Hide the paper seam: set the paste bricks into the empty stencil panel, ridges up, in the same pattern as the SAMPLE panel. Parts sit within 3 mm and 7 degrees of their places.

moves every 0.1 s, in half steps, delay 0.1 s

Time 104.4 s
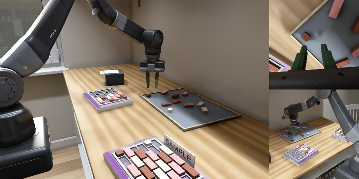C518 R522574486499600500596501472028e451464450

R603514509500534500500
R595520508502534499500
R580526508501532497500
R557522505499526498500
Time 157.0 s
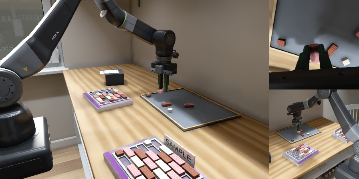C518 R529574475500600500576500435017e457465445

R427498519501462502500
R426498520501464502500
R426498520500464500500
R427498519500464500500
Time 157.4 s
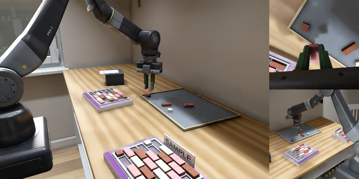C518 R513574480500600500591500459017e448459446

R427498519500464500500
R426498520500464500500
R426496520501464502500
R427496517501464502500
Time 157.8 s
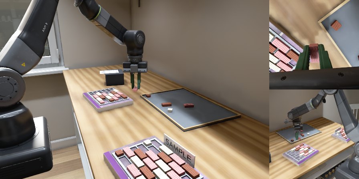C518 R497574484500600500599500486017e438454447

R427498517500464500500
R427500519500464500500
R427502519500462500500
R427504519501462502500
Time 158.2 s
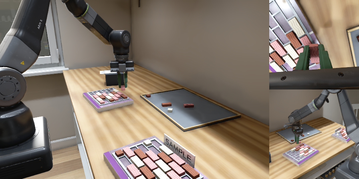C518 R481574489500600499599500513017e429451448

R429508518501464502500
R438514514500468500500
R448514512500472500500
R466510508503480501500
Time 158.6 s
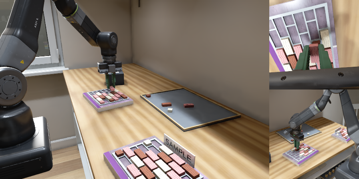C518 R466577493500600499592500540017e422449450

R484508503501488502500
R496504500500496500500
R497500499
hold
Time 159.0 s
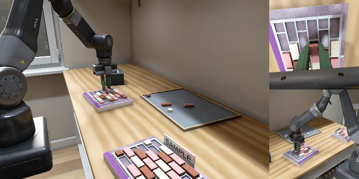C518 R462579494500600500587500549017e420449451

hold
hold
hold
R501498497
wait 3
R499506498
R499512498
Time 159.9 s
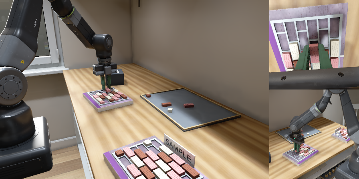C518 R462579494500600500587500549017e420449451

R499514498
R499510498
R501508497
R501506497
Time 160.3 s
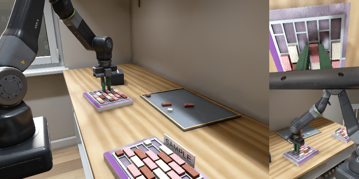C518 R462581494500600499587500549017e421450453

R499506498
hold
hold
R499500498
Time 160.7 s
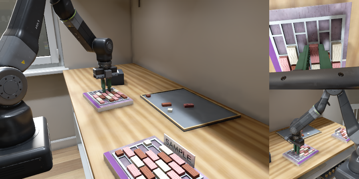C518 R462583494500600500587500549017e422451454

hold
hold
R499500498500500500511
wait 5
R499492498
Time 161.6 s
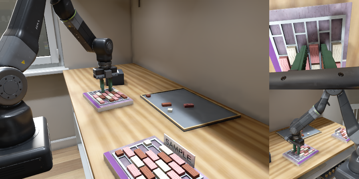C518 R462583494500600499587500549028e422451454

R499484498
R508474492502496499500
R520466485502492499500
R538468472500488500500
